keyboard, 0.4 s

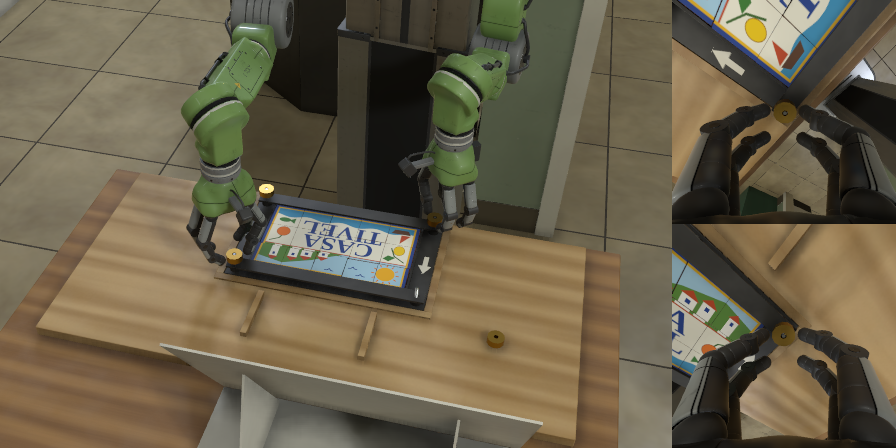R -164 947 1013, 0 100 0, -86 0 -51, 31, tips 19 -23 147, 18 24 147, -18 24 147, -18 -24 146. L 187 947 1093, 0 100 0, -38 0 93, 31, tips 18 23 146, 18 -23 147, -18 -24 147, -18 24 146. Base. Camera 1004, 0 66 75, 100 -1 0

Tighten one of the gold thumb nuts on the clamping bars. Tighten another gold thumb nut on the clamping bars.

R> e2 x24 thumb 0 6 -1 index 0 -8 -1 middle 0 -8 -2 ring 0 9 -1 L> e2 x12 thumb 0 -6 -1 index 0 8 -2 middle 0 8 -2 ring 0 -7 -2
